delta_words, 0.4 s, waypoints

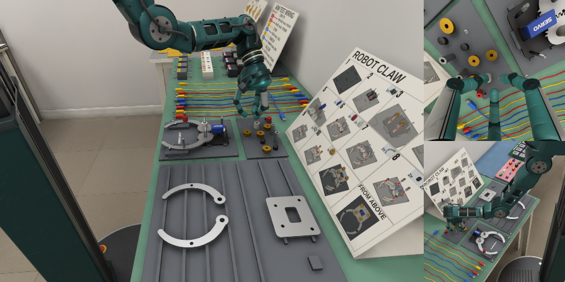R 119 388 691, 0 100 0, -52 0 85, 25, tips 0 -21 152, 18 10 152, -18 10 152. Base. Camera 446, -1 58 81, 100 2 0

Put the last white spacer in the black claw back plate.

R right 20 down 24 away 3 cw 6 close 1t500501500i500500500m500500500 B500500500
